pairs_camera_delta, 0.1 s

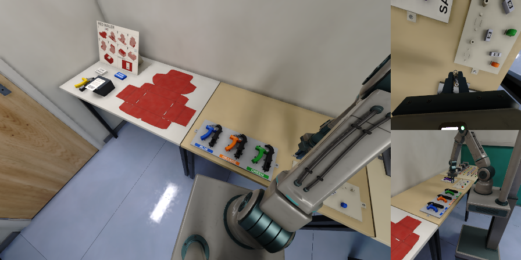R 508 125 712, 2 55 84, -11 83 -54, 10. Base. Camera 1563, 0 -55 -84

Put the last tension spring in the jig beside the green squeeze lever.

position x=-59 y=-33 z=+22 rotation rx=-0.2 ry=-3.7 rz=-4.8 grip=-10 | base forward=+0 left=+0 turn_left=+0.0
